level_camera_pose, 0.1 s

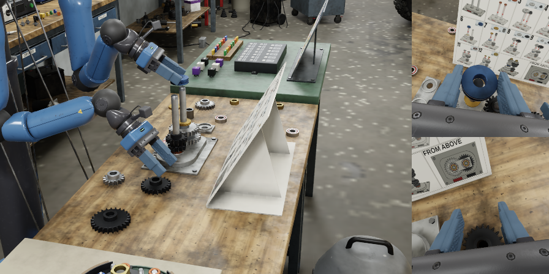R -118 653 1222, 68 68 -29, -39 0 -92, 54. L -89 493 1473, 82 56 -11, -14 0 -99, 53. Base. Camera 734, -1 43 91, 100 2 0
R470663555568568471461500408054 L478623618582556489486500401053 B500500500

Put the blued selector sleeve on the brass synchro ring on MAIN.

L479625618582556489487500401043
